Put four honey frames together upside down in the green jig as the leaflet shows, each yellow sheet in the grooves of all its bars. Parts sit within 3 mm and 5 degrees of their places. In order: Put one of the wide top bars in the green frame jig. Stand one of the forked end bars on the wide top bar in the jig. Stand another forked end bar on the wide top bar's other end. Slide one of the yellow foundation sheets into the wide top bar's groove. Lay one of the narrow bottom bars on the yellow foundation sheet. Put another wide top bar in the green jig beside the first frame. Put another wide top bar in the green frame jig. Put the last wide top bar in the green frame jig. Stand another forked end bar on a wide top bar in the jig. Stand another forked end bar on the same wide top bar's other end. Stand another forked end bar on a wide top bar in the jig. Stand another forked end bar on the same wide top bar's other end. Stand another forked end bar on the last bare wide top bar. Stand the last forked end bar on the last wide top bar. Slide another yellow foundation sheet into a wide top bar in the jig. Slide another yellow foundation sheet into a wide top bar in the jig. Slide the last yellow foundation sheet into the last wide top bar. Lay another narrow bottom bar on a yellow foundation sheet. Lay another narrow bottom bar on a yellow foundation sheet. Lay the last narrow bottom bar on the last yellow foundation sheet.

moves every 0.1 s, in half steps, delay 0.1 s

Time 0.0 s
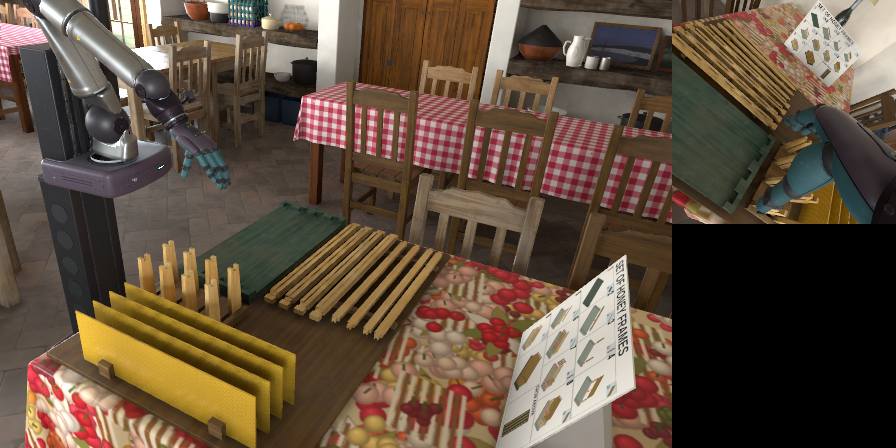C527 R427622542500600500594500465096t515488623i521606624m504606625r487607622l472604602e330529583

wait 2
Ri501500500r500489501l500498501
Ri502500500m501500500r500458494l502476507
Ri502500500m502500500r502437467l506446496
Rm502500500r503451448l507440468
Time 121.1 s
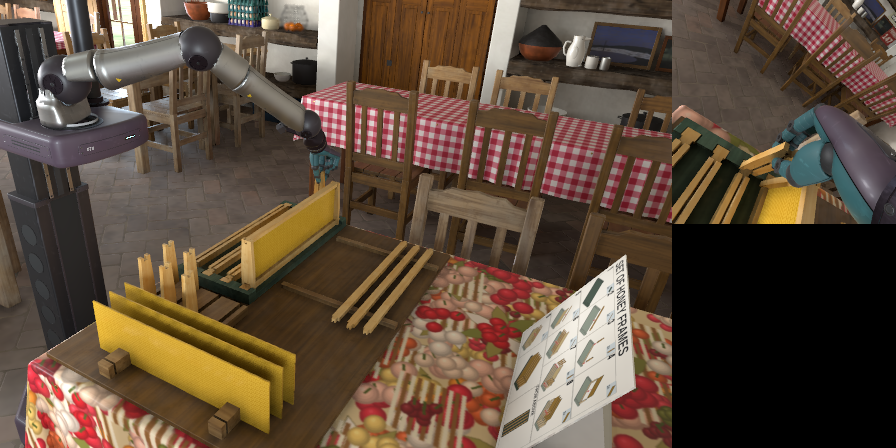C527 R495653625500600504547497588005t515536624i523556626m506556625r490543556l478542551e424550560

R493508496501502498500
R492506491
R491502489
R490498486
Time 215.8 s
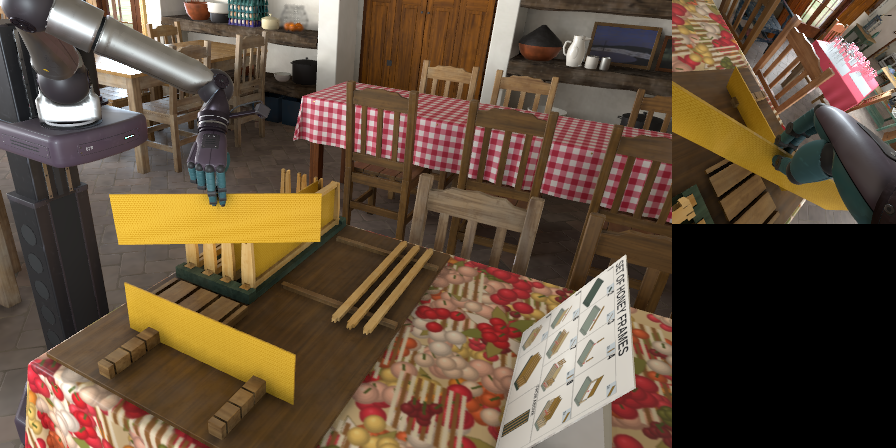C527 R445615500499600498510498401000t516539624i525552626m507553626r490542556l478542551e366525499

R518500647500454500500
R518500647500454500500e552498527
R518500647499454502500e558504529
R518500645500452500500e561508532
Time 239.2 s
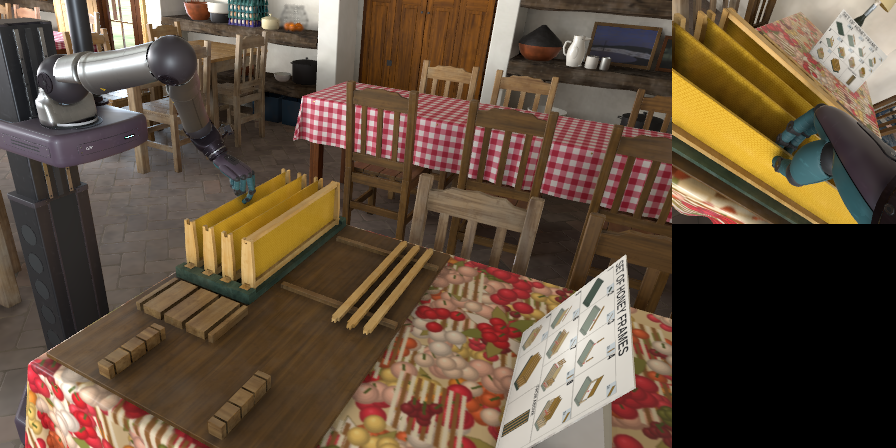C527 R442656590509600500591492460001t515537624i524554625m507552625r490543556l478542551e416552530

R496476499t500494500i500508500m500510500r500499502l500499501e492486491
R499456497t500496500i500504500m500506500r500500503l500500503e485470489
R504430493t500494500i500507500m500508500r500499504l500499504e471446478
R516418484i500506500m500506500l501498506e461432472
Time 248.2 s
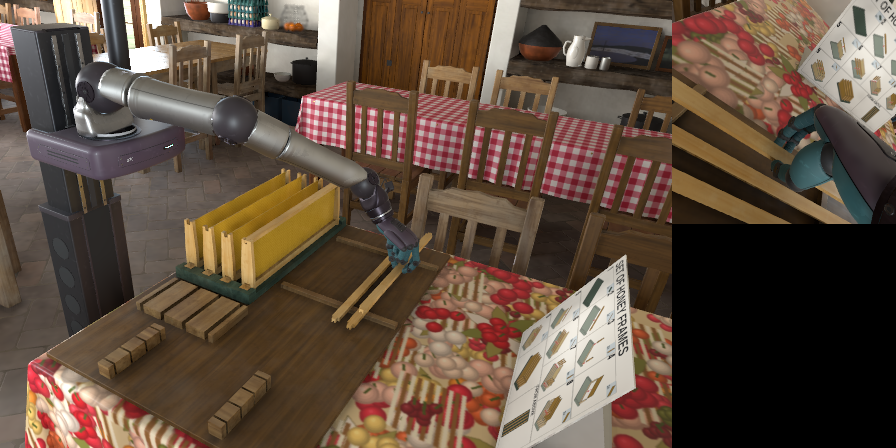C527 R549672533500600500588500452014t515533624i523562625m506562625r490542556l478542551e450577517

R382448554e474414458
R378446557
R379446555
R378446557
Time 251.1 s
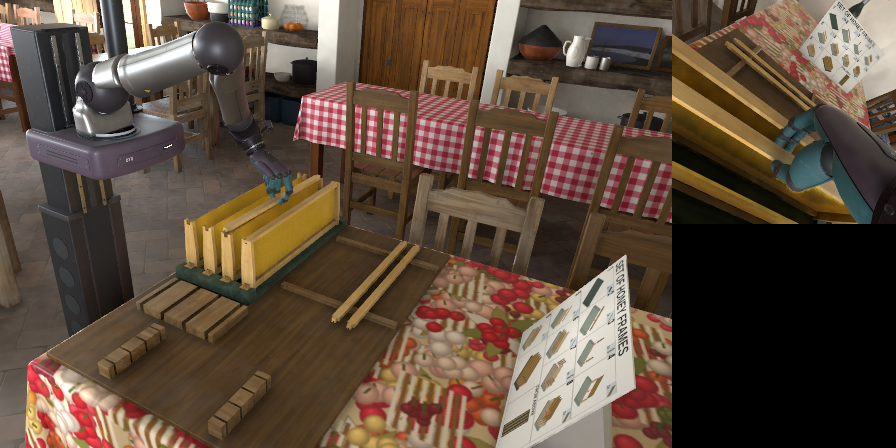C527 R468648575502600498588498453014t515533624i523562625m506562625r490542556l478542551e444543517

hold
hold
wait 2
R497500501
R497504501503500499500
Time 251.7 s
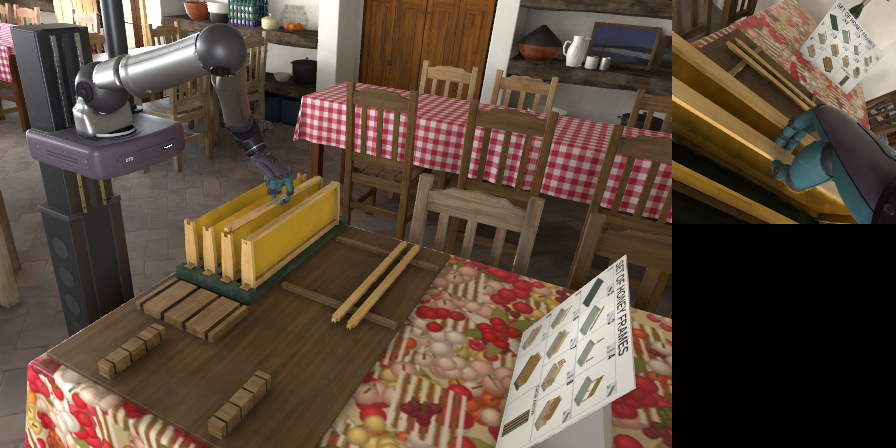C527 R468649576502600497588497453014t515533624i523562625m506562625r490542556l478542551e445544518

hold
R496506499503500499500t500514495i499491497r500501499
R495504496503500499500
R496506494503500499500
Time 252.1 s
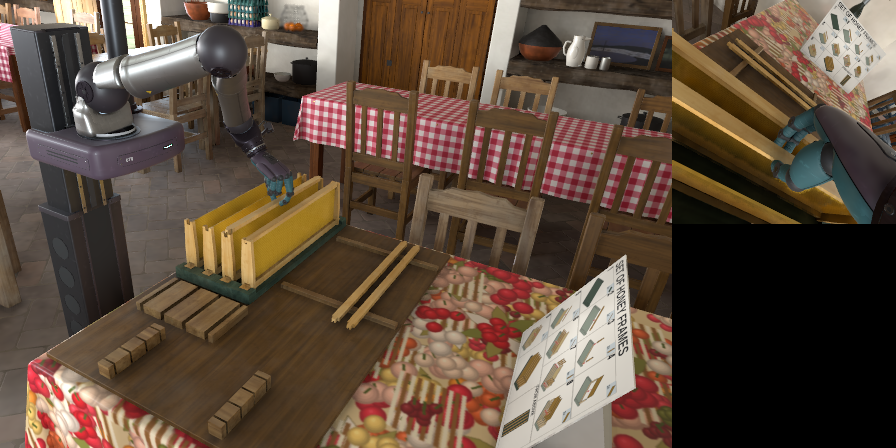C527 R468650576503600499588497453014t515532624i524561625m506561625r490543556l478542551e445545518

R495506496
R497508497
hold
hold
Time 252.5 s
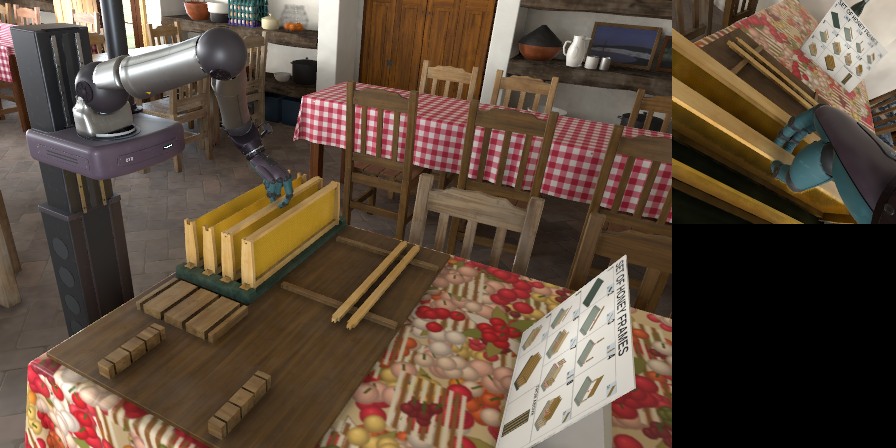C527 R468651575503600500588497453014t515532624i524561625m506561625r490543556l478542551e445545518

hold
Rt500511497i499494498m500495498
R498496499t500504499i500498499m500498499
Rt500499500i500501500m500501500
R496492499
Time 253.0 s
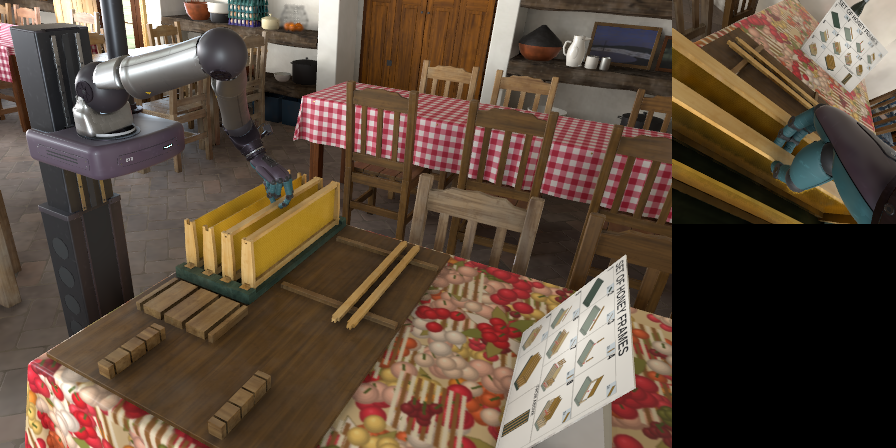C527 R468651575503600500588497453016t515531624i524562625m506562625r490543556l478542551e445545518

R494476498t500498500i500503500m500503500
R496460494t500500499i500501500m500501500e482474484
R513454479t500499500i500501500m500501500
R538460460i500501500m500501500r500498504l500499503
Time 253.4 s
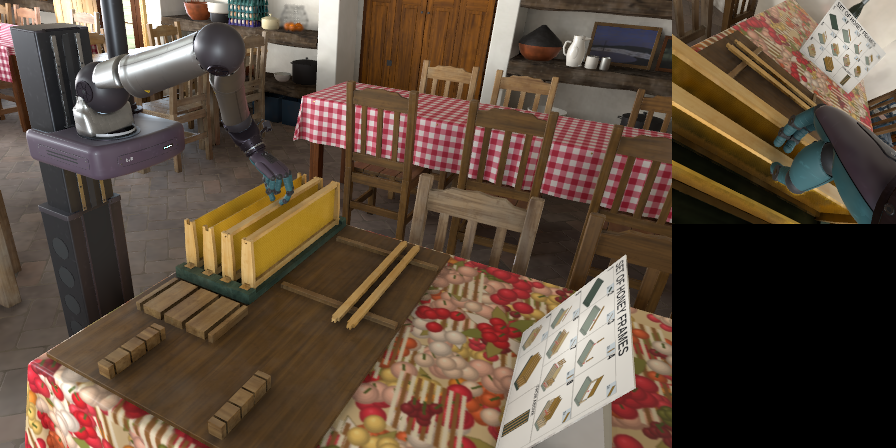C527 R468648575503600500588497453019t514530623i524564625m506564625r490543556l478542551e444543517

R572472448t500498501i500502500m500502500
R598482444r500498507l501498506e471484461
R615494445501500503500l500499503e481500467
R621504445r500500504l500500503e492514474
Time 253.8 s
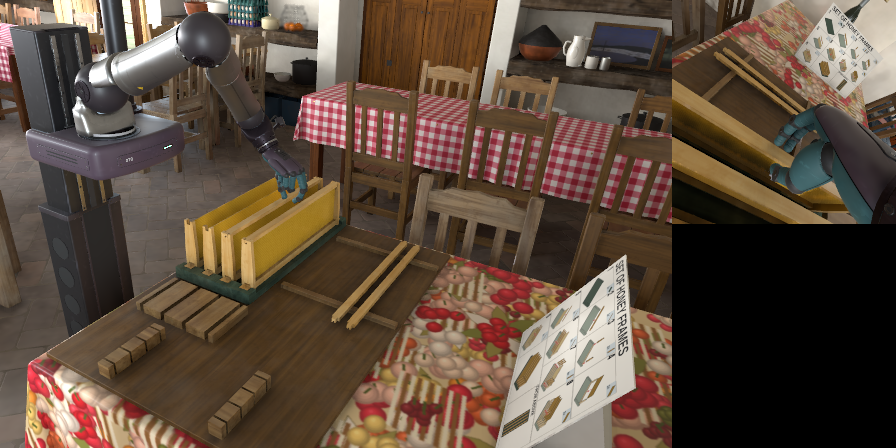C527 R479643567503600499588497453023t514528624i524566625m506566625r490540562l478540556e438538511

R619518444r500500502l500500502e502528482
R617530443r500500502e509538486
R613542442r500500502e516550490
R611550443500502500500l501500501e520556496
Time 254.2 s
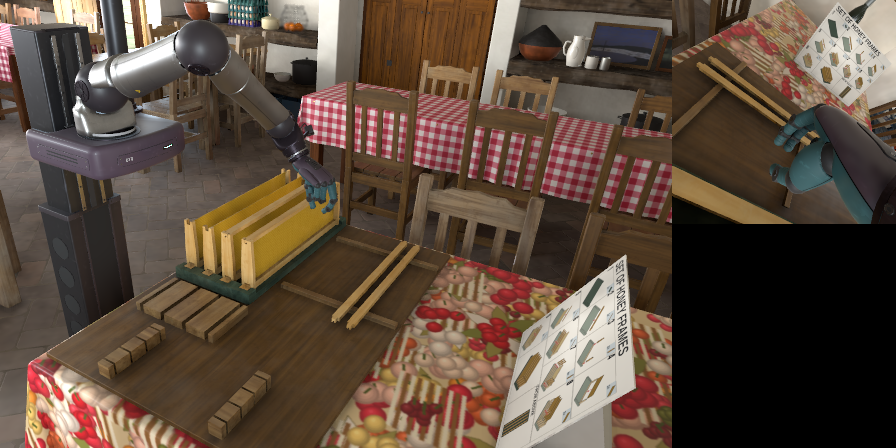C527 R499647558501600500588499453023t514528624i524566625m506566625r490540565l478540558e438541507

R606558444e525564502
R604564445e527568509
R600568444l500499501e526574511
R600570444e527580515
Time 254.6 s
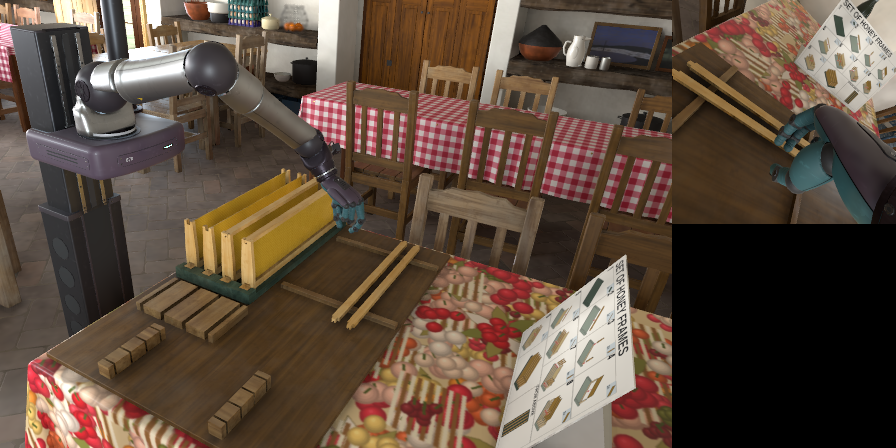C527 R519657548500600500588500452023t514528624i524566625m506566625r490541566l479539559e443554508

R600570444e527582521
R599570446500500500500e525586527
R594570449e526590536
R584570454
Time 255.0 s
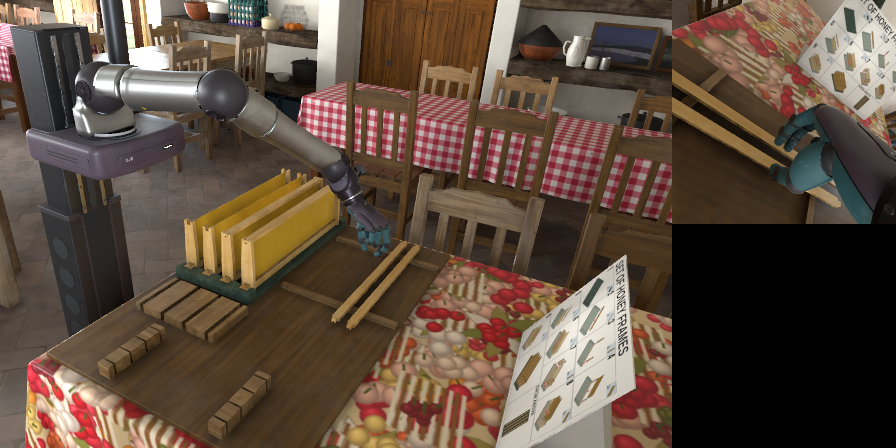C527 R534667540500600500588500452023t514528624i524566625m506566625r490540566l479539560e446564510

R559566467
R533558481
R511538493
hold
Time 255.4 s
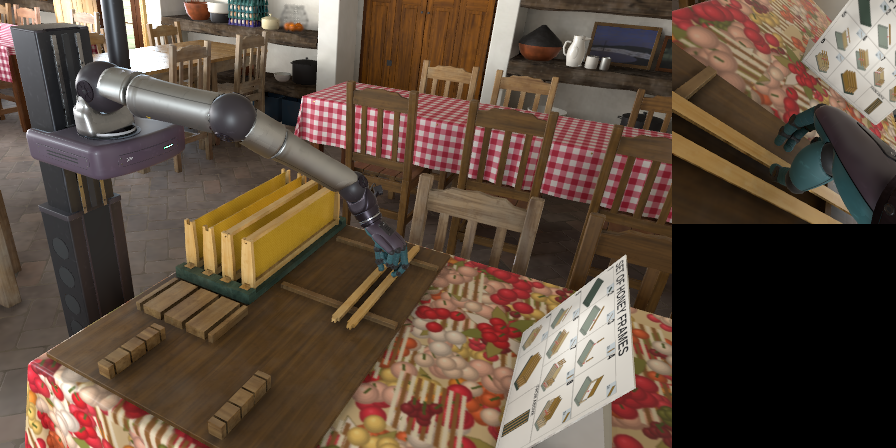C527 R544678535499600500588501452023t514528624i524566625m506566625r490540566l479539560e449577516

hold
hold
hold
R497510501
R498522499
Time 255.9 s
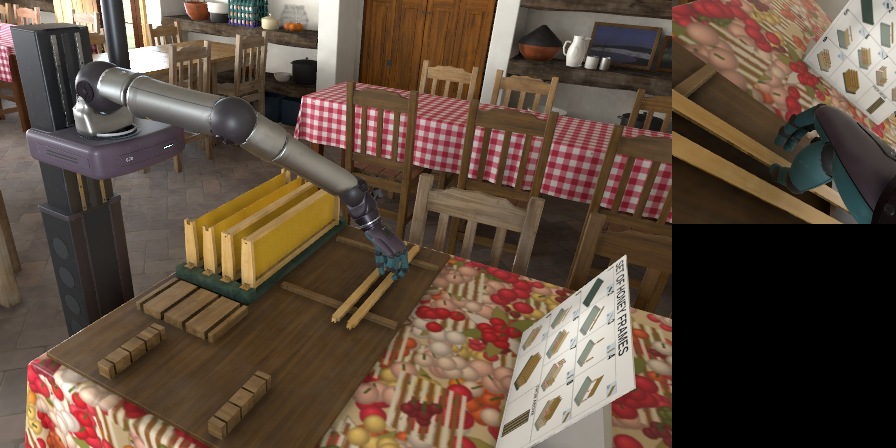C527 R544679535500600500588500452023t514528624i524566625m506566625r490540566l479539560e449579517

R498532499
R498532499t501501500i500501500m500501500
R497522501t501506499i500499500m500498500r500500499l500500499
R497512501t500501500m500499500r500499500l501500500
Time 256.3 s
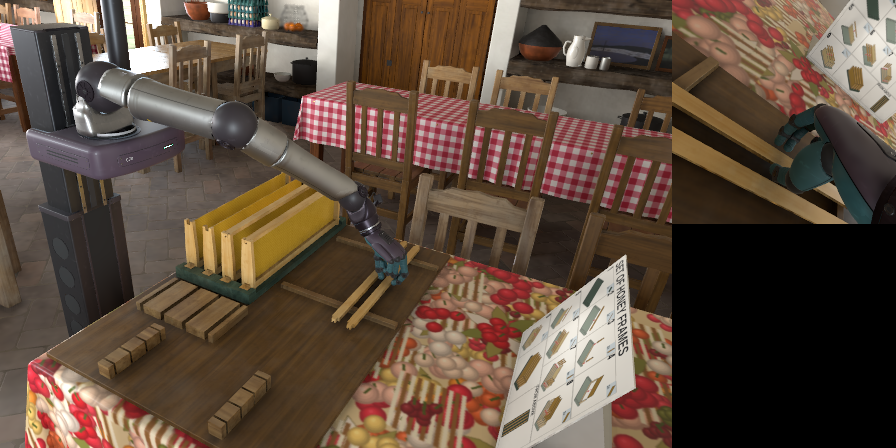C527 R544684535500600500588500452023t515528624i524566625m506566625r490540566l479539560e450582518

Rt501505499i499498500m500498500r500500499l500500499
R498500499t501510498i499495499m500496499r500500497l501501498
Rt500498500i500500501m500500501r500500501l500501500
Rt500499500i501500500m500499500r500500501l500500501
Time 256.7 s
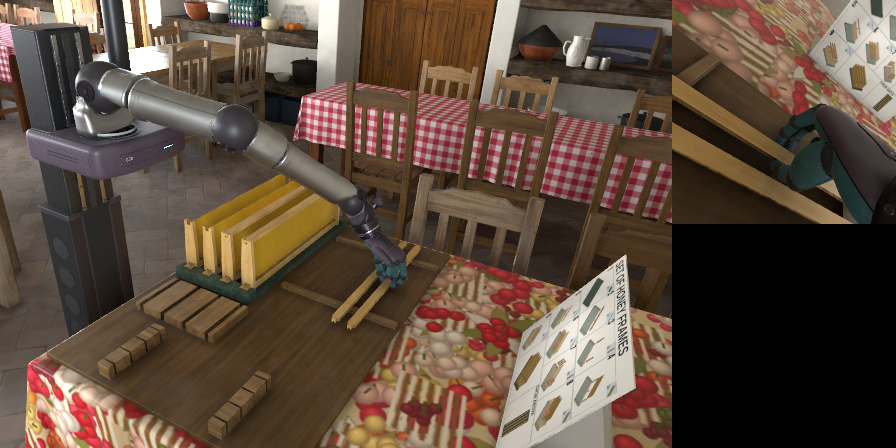C527 R544686535500600500588500452016t515533624i523564625m506564625r490540564l479539558e450584519

Rt500506499i500497499m500497499r500501500l500500499
Rt501514496i499493498m500493497r500500497l500500497
Rt501515495i499493498m500493497r500500497l501500497
Rt501514495i499492498m500492497r500500497l501501498
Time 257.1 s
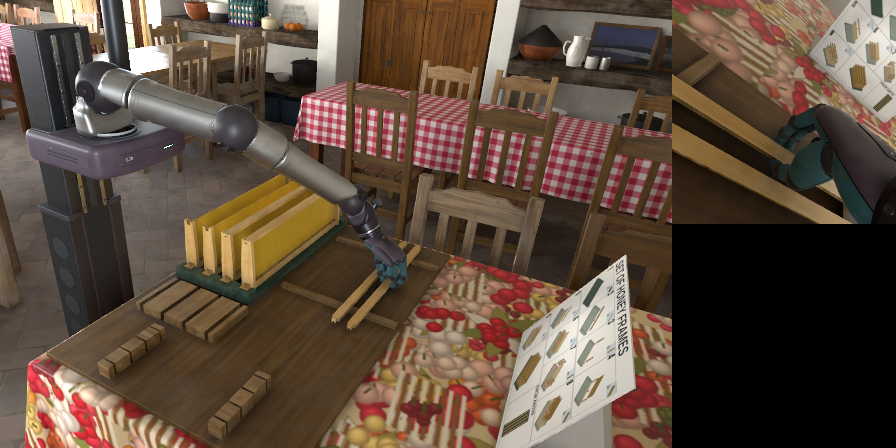C527 R544686535500600500588500452015t515534624i524563625m506563625r490540564l479539557e450584519

R498496499r500500497l501501498
R498488499m499492497r500500497l500500498
R498476499r500500497l500500498
R496462499
